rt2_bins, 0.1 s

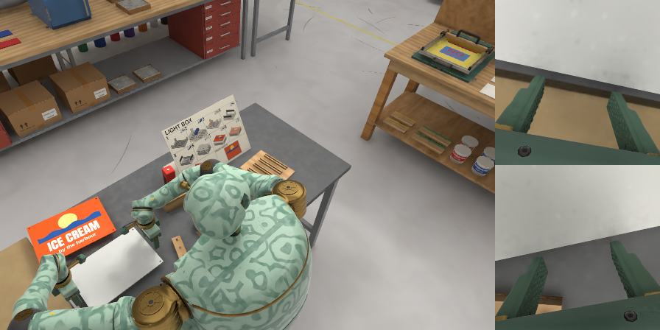R 471 32 37, 0 0 -100, 100 -3 0, 66. L 478 361 38, -1 1 -100, -100 2 1, 66. Base. Camera -282 346 1305, 45 -52 -73, -72 -70 5

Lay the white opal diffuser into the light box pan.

0 127 130 128 128 128 128 101 129 126 127 128 128 128 103 128 128 128
